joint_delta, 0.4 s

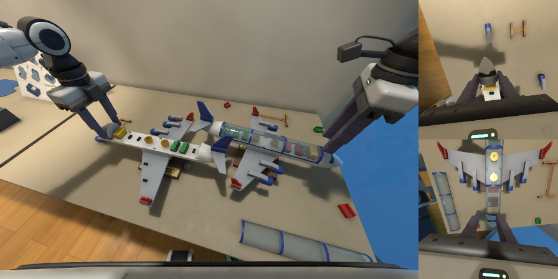R joints 118 67 -98 115 -73 101 -12, 383 -312 201, 0 0 -100, 87 -50 0, 45. L joints 107 55 -103 90 99 -93 -73, 492 340 139, -1 2 -100, 96 -28 -2, 54. Torso joints 268. Base. Head 0 49. Camera 148 0 474, 66 0 -75, 0 -100 0

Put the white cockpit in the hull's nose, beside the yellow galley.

L496497499498498501501494 B500500500 E500500
